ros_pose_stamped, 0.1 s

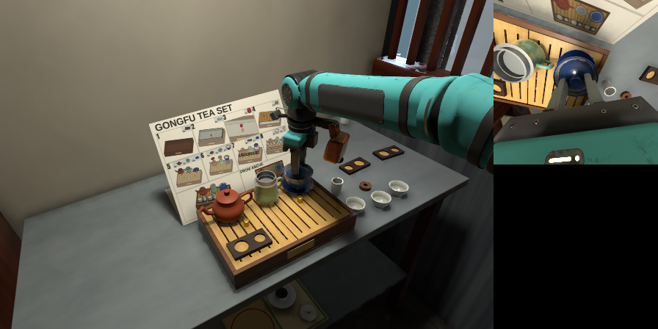R 659 -2 929, 0 1 -100, 55 -84 -1, 33. Camera 76 397 1425, 76 -32 -57, -42 -90 -6
pose: {position: {x: 0.6590, y: -0.0021, z: 0.9292}, orientation: {x: -0.958, y: -0.286, z: -0.003, w: 0.004}}
gripper: {position: 0.0330}

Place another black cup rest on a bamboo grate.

pose: {position: {x: 0.6593, y: -0.0022, z: 0.9385}, orientation: {x: -0.958, y: -0.286, z: -0.003, w: 0.004}}
